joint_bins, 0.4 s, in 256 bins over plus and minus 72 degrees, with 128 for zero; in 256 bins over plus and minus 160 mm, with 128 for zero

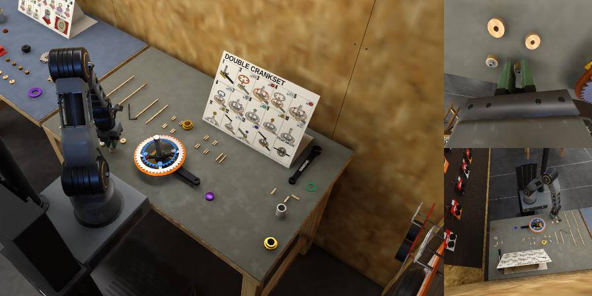R joints -41 32 130 -1 18 14, 316 221 39, 1 0 -100, 46 -89 0, 14. Torso joints 584. Base. Camera -278 -723 1273, 51 36 -78, 58 -82 0

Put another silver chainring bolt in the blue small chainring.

128 131 127 128 126 128 39 128 128 128 128
